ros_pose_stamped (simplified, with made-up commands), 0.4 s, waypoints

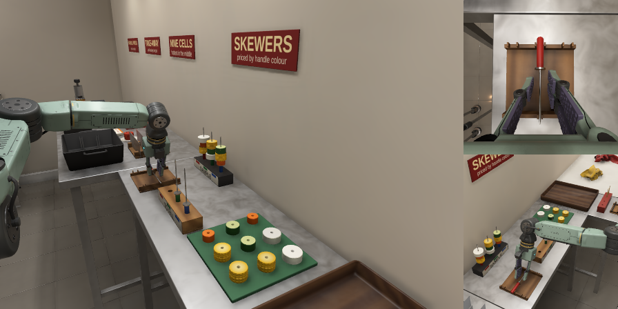R 670 449 45, 2 41 -91, 100 -6 0, 26. Camera 359 -573 489, 50 79 -35, 84 -54 0
pose: {position: {x: 0.6697, y: 0.4494, z: 0.0453}, orientation: {x: -0.711, y: -0.671, z: -0.152, w: 0.143}}
gripper: {position: 0.0260}

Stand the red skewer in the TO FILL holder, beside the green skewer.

pose: {position: {x: 0.6693, y: 0.4495, z: 0.0338}, orientation: {x: -0.714, y: -0.668, z: -0.153, w: 0.142}}
